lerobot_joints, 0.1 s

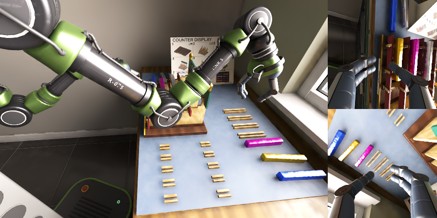R joints 50 35 101 -33 -104 -136, 413 -695 220, 9 -7 -99, 32 95 -3, 36, tips 0 -27 146, 12 26 147, -12 26 146. L joints -44 7 116 13 -54 151, 484 -176 132, 44 -30 -85, 31 -84 45, 28, tips 0 23 146, 12 -22 147, -12 -22 146. Torso joints 604. Base. Camera -108 -528 523, 73 24 -64, 31 -95 1
{"right_j1.pos": 49.6, "right_j2.pos": 35.2, "right_j3.pos": 100.8, "right_j4.pos": -33.1, "right_j5.pos": -103.9, "right_j6.pos": -136.0, "right_grip.pos": 28, "right_thumb_x.pos": 0.0, "right_thumb_y.pos": -27.0, "right_thumb_z.pos": 145.7, "right_index_x.pos": 11.5, "right_index_y.pos": 25.5, "right_index_z.pos": 146.9, "right_middle_x.pos": -11.5, "right_middle_y.pos": 25.8, "right_middle_z.pos": 146.5, "left_j1.pos": -43.8, "left_j2.pos": 6.5, "left_j3.pos": 116.0, "left_j4.pos": 12.8, "left_j5.pos": -54.3, "left_j6.pos": 151.2, "left_grip.pos": 22, "left_thumb_x.pos": 0.0, "left_thumb_y.pos": 23.1, "left_thumb_z.pos": 145.6, "left_index_x.pos": 11.5, "left_index_y.pos": -22.3, "left_index_z.pos": 146.8, "left_middle_x.pos": -11.5, "left_middle_y.pos": -22.3, "left_middle_z.pos": 146.5, "t1.pos": 604.2, "forward.pos": 0.0, "left.pos": 0.0, "turn_left.pos": 0.0}

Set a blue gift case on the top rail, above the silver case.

{"right_j1.pos": 54.5, "right_j2.pos": 35.5, "right_j3.pos": 94.9, "right_j4.pos": -36.4, "right_j5.pos": -101.3, "right_j6.pos": -127.4, "right_grip.pos": 28, "right_thumb_x.pos": 0.0, "right_thumb_y.pos": -27.1, "right_thumb_z.pos": 145.6, "right_index_x.pos": 11.5, "right_index_y.pos": 25.6, "right_index_z.pos": 146.8, "right_middle_x.pos": -11.5, "right_middle_y.pos": 25.9, "right_middle_z.pos": 146.4, "left_j1.pos": -40.3, "left_j2.pos": -8.4, "left_j3.pos": 125.1, "left_j4.pos": 18.1, "left_j5.pos": -42.0, "left_j6.pos": 142.2, "left_grip.pos": 22, "left_thumb_x.pos": 0.0, "left_thumb_y.pos": 23.2, "left_thumb_z.pos": 145.6, "left_index_x.pos": 11.5, "left_index_y.pos": -22.2, "left_index_z.pos": 146.7, "left_middle_x.pos": -11.5, "left_middle_y.pos": -22.2, "left_middle_z.pos": 146.4, "t1.pos": 604.2, "forward.pos": 0.1, "left.pos": 0.0, "turn_left.pos": 0.0}
